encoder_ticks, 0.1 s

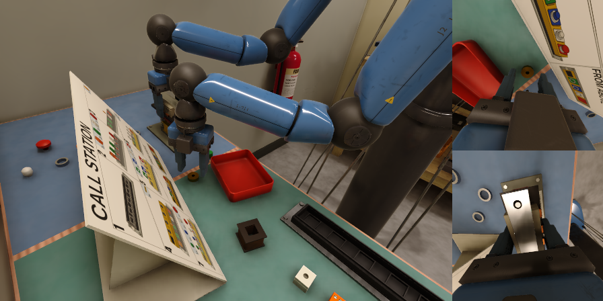R joints -15 27 77 0 -104 -117, 577 -81 94, 0 0 -100, -74 -67 0, 58. L joints -13 9 94 0 -103 88, 481 127 43, 0 0 -100, 97 -25 0, 50. Torso joints 800. Base. Camera 404 579 440, -1 -80 -60, -100 -2 5
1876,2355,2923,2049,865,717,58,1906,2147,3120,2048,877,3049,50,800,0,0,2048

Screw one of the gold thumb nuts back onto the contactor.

1875,2353,2912,2048,879,717,48,1905,2144,3105,2048,895,3210,50,800,0,0,2048
